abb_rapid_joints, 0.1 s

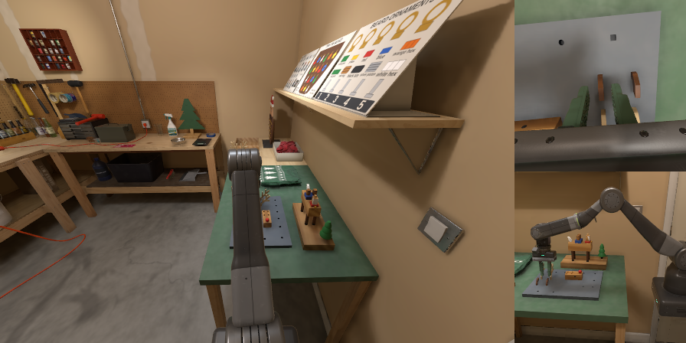R joints -5 60 45 7 74 93, 745 23 85, 0 12 -99, 100 1 0, 28. Torso joints 483. Base. Camera -76 -1 693, 88 -2 -47, -2 -100 0
MoveAbsJ [-5.2,60.2,45.3,6.9,73.9,92.9], vmax, fine, tool0;
g_MoveTo 27.5;
Set_torso [483.3];
Set_base [0.0,0.0,0.0];

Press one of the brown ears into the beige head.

MoveAbsJ [-5.2,60.3,45.3,6.9,73.9,92.8], vmax, fine, tool0;
Set_base [0.0,0.1,0.0];
